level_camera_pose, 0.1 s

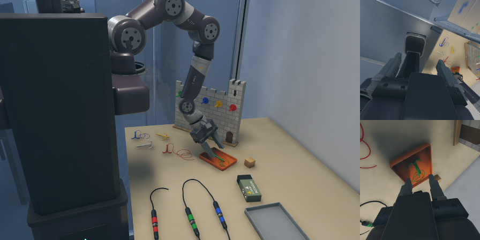R 163 580 919, 56 82 -10, 70 -40 60, 46. L -391 207 1052, 0 100 0, 93 0 37, 94. Camera 630, 1 44 90, 100 -3 0
R541645480556582490570460560046 L402552513500600500593500537094

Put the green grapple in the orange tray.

R536637479556582490569459559055
